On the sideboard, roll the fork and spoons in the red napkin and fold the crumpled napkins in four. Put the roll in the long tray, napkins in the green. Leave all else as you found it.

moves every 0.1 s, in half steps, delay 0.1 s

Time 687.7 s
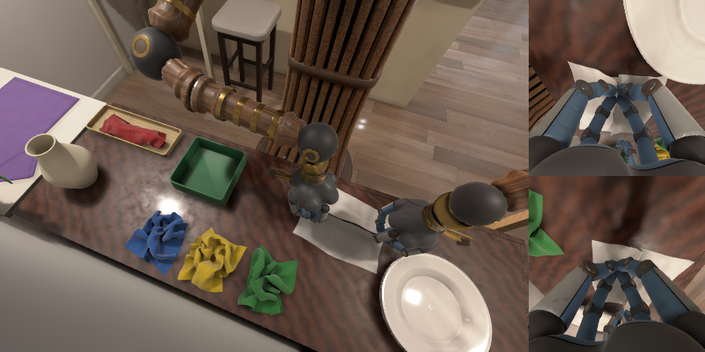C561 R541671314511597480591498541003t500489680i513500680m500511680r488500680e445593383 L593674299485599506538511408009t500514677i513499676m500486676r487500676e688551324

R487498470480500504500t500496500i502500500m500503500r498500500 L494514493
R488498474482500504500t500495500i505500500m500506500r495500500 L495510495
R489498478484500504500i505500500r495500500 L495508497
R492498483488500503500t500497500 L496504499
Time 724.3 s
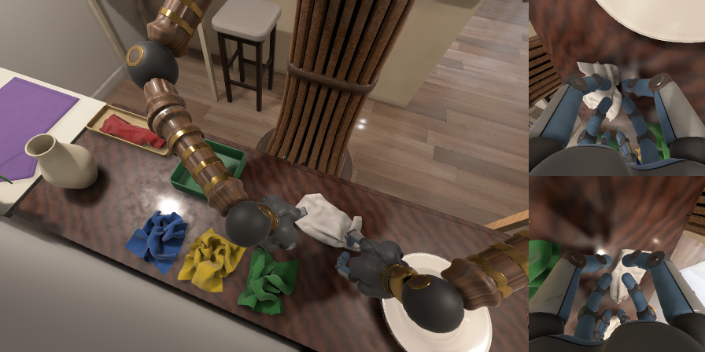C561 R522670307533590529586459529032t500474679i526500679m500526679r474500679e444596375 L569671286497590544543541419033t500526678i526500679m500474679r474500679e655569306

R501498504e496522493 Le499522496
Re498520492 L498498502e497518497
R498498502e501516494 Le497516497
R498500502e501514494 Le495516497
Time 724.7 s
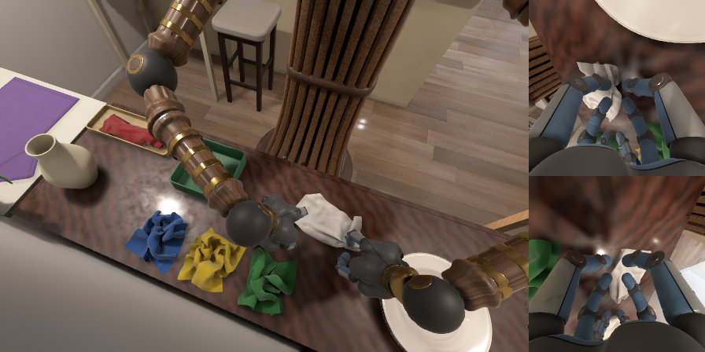C561 R522670308533590529586459529032t500474679i526500679m500526679r474500679e442600375 L569671286496590544543541419033t500526678i526500679m500474679r474500679e657573305

Re501510494 L498500502
hold
hold
hold
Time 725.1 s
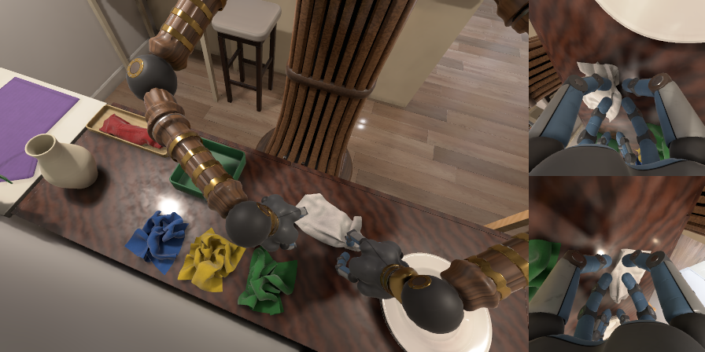C561 R522670308533590530586459529032t500474679i526500679m500526679r474500679e441603374 L569671286497590544543541420033t500526678i526500679m500474679r474500679e658575305

hold
hold
B499501500
B493505500
B483511500
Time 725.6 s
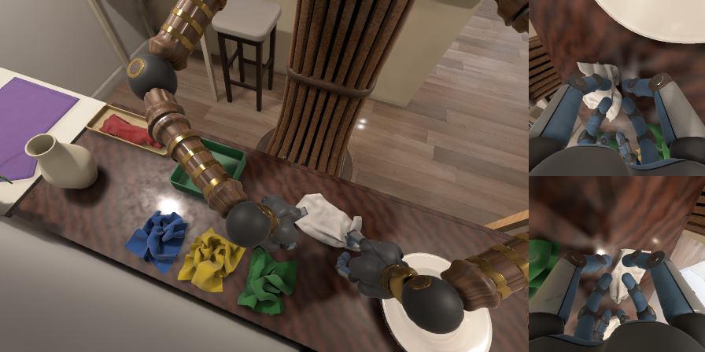C561 R522670308533590530586459529032t500474679i526500679m500526679r474500679e441603374 L569671286497590544543541420033t500526678i526500679m500474679r474500679e658575305

B473518500
B464525500
B457530501
R502500502500500500500 B452533501
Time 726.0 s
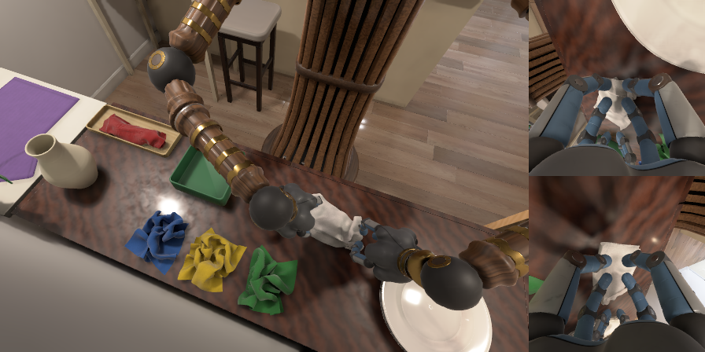C561 R536670317533590530586458529032t500474679i526500679m500526679r474500679e452603382 L582671296497590544543541420033t500526678i526500679m500474679r474500679e669574313

B450534501
R498500500 B449534500
B451533500
B455531500
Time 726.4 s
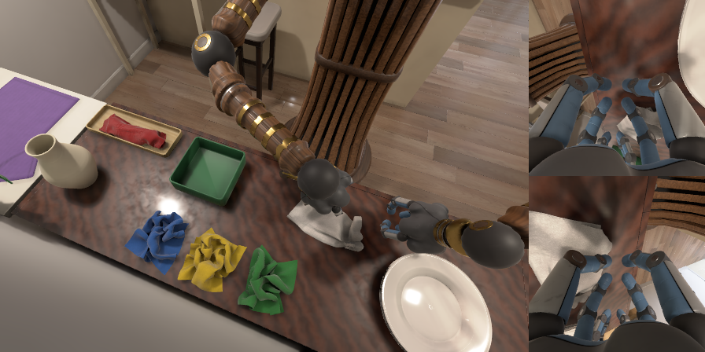C561 R559670332533589530586458529032t500474679i526500679m500526679r474500679e475603397 L606671311496590544543541420033t500526678i526500679m500474679r474500679e691575328

B461527501
B468522501
B477516500
B487509500
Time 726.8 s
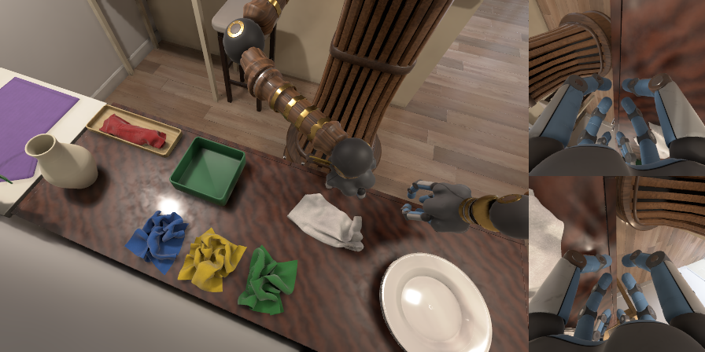C561 R576670344533590530586459529032t500474679i526500679m500526679r474500679e493603409 L623671322496590544543541420033t500526678i526500679m500474679r474500679e709575341

hold
hold
hold
hold
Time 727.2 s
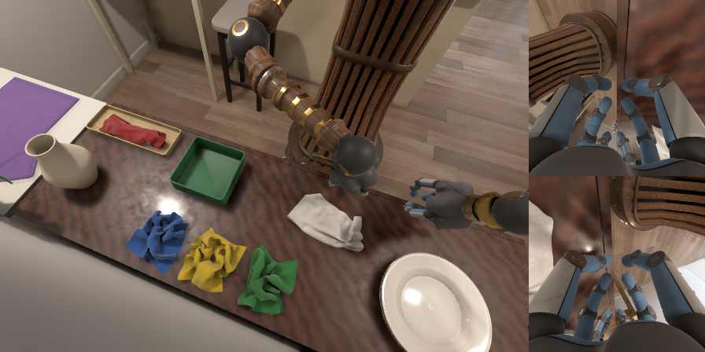C561 R577671344533589530586458529032t500474679i526500679m500526679r474500679e496603411 L623671323496590544543541420033t500526678i526500679m500474679r474500679e712575343

hold
hold
hold
hold
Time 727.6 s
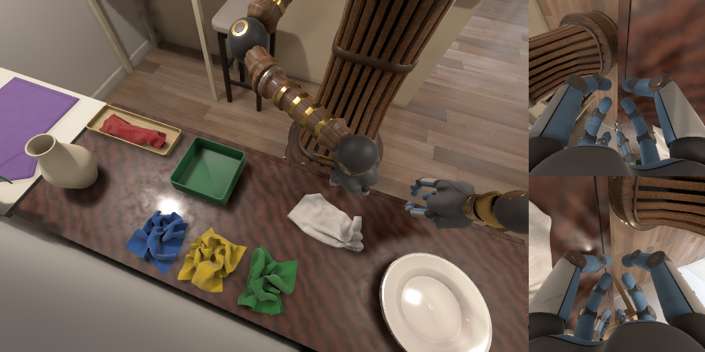C561 R578670345533590530586458529032t500474679i526500679m500526679r474500679e496603411 L624671324496590544543541420033t500526678i526500679m500474679r474500679e713575343

hold
hold
R498498500498496500500t500499500i501500500m500501500r499500500
R495498497496492501500t500498500i502500500m500502500r498500500
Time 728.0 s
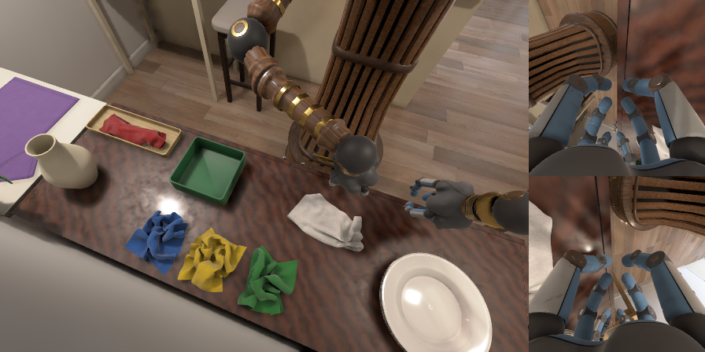C561 R577670345533590530586458530032t500474679i526500679m500526679r474500679e496603411 L624671324496590544543541420033t500526678i526500679m500474679r474500679e712575343

R490498490494486501500t500497500i503500500m500503500r497500500
R484498483492478502500t500498500i502500500m500502500r498500500
R479498478488472503500t500496500i504500500m500504500r496500500
R476498477486468503500t500498500i502500500m500502500r498500500
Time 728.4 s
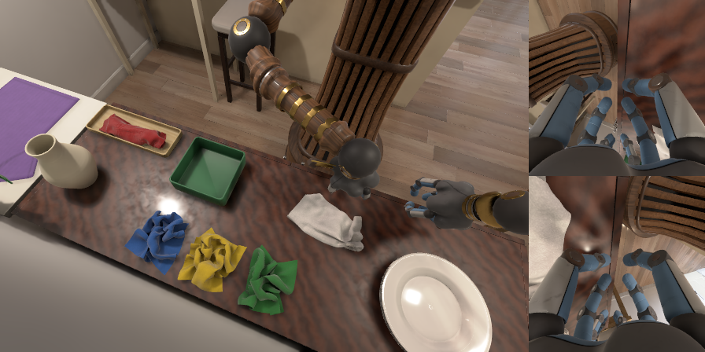C561 R574670341528591529581461543037t500471679i528500679m500528679r472500679e497601409 L624671324496590544543541420033t500526678i526500679m500474679r474500679e713575343

R478498476486466503500t500495500i505500500m500505500r495500500
R478498474486468503500t500498500i502500500m500502500r498500500
R478498476486468503500t500495500i506500500m500506500r494500500e508476482
R476500477486468503500t500499500i502500500m500502500r498500500e506474482
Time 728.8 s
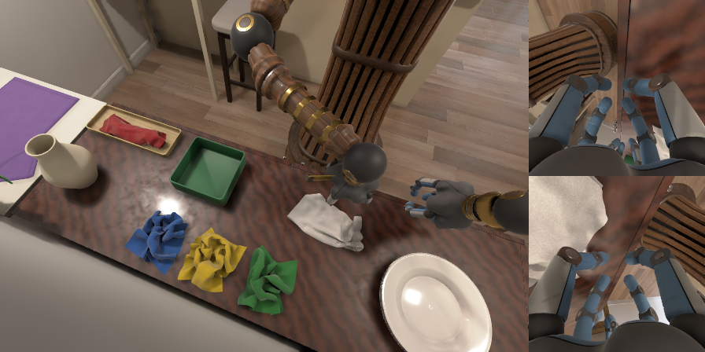C561 R569670335519595526568468566045t500467679i532500679m500532679r468500679e499596405 L624671324496590544543541420033t500526678i526500679m500474679r474500679e713575343

R476498477486468503500t500494500i507500500m500506500r493500500
R478498476488468503500t500498500i502500500m500502500r498500500
R478498476486470503500t500493500i507500500m500507500r493500500
R476498477486470503500t500498500i502500500m500502500r498500500
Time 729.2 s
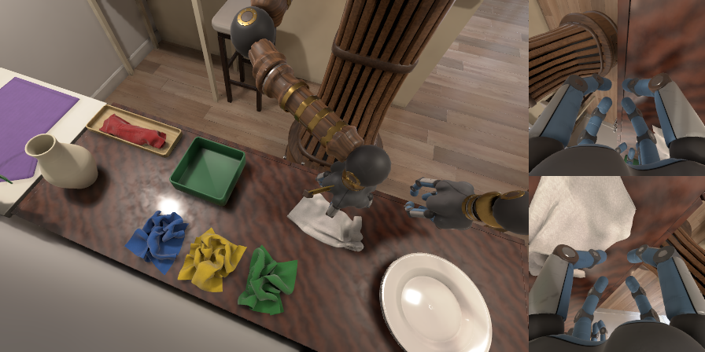C561 R564671329511597521549476584055t500462679i537500679m500537679r463500679e500592402 L624671324496590544543541420033t500526678i526500679m500474679r474500679e713575343

R476500477486468503500t500494500i507500500m500507500r493500500
R476500477486468503500t500499500i502500500m500502500r498500500
R477498479486468503500t500494500i507500500m500507500r493500500
R477498479488468503500t500498500i502500500m500502500r498500500
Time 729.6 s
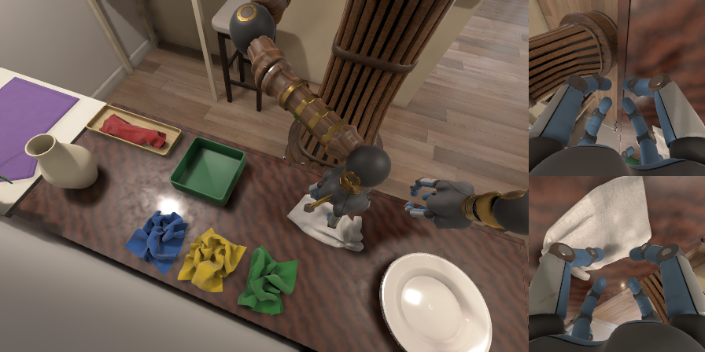C561 R559671323505599513527486595065t500458679i542500679m500542679r457500679e499589401 L624671324496590544543541420033t500526678i526500679m500474679r474500679e713575343

R476498477486468503500t500493500i507500500m500507500r494500500e497486497
R478500476486470501500t500498500i502500500m500502500r499500500e494486499
R479502480488470501500t500494500i506500500m500507500r494500500
R482508484488472503500t500495500i505500500r494500500
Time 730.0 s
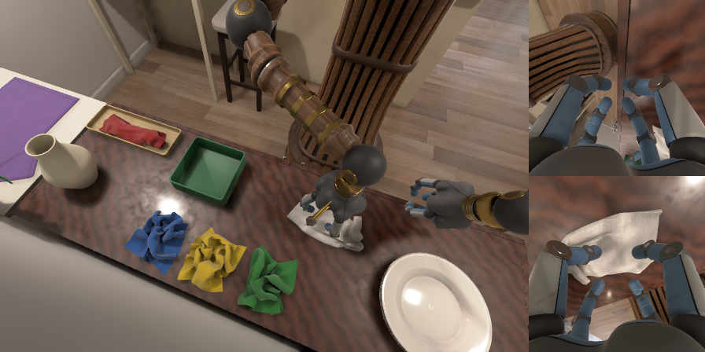C561 R554671317501600504503495600076t500452679i548500679m500548679r453500679e498586401 L624671324496590544543541420033t500526678i526500679m500474679r474500679e713575343

R490518490492484502500
R493526495
R498528498498500500500
R498526502
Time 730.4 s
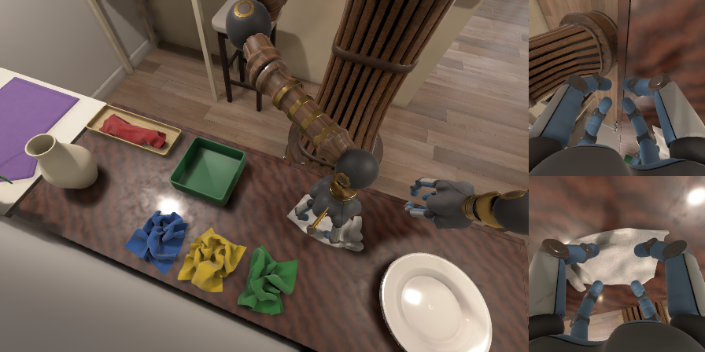C561 R551675314500600501492500600085t500447679i552500679m500552679r447500679e497587402 L624671324496590544543541420033t500526678i526500679m500474679r474500679e713575343

R499520504
R499512504
R500506502
R500504502
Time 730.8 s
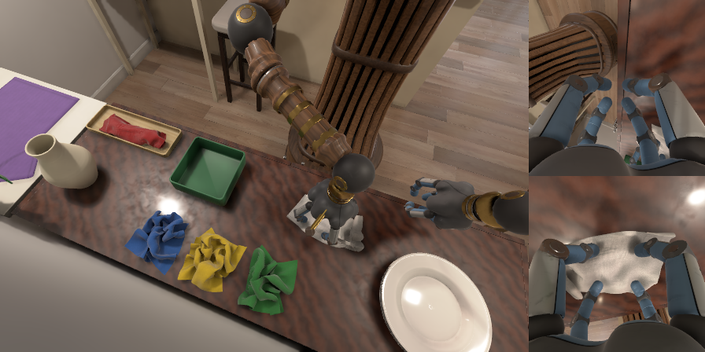C561 R551680314500600500492500600086t500447679i553500679m500552679r447500679e498590402 L624671324496590544543541420033t500526678i526500679m500474679r474500679e713575343

R500504502
R498504502
Rr499499500
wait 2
Rm500500499
R499504504
R499504506500504500500
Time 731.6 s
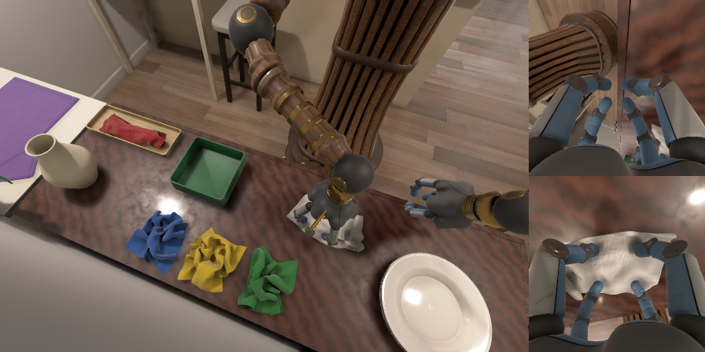C561 R551681314500600500492500600086t500447679i552500679m500552679r447500678e499590402 L624671324496590544543541420033t500526678i526500679m500474679r474500679e712575343

R500504510500508500500i501500500
R503504516500514500500m500500501
R504504520500520500500
R505504523500522500500t500500499r498500501e497506505
